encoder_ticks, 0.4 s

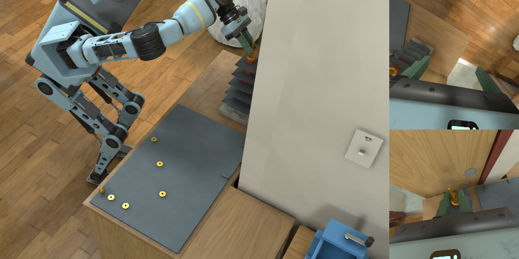R joints 148 10 -98 74 -112 86 81, 691 -64 1077, 70 -22 -68, -30 -95 0, 20. L joints 151 22 -85 64 108 -115 48, 567 162 1130, 0 0 -100, 0 100 0, 110. Torso joints 316. Base. Camera 854 -1401 2143, -17 64 -75, 96 29 2
3734,2157,933,2885,776,3023,2971,20,3764,2295,1086,2780,3277,742,2592,110,316,0,0,2048

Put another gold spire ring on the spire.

3732,2154,930,2882,775,3024,2969,31,3764,2294,1086,2779,3277,742,2592,110,316,0,0,2048
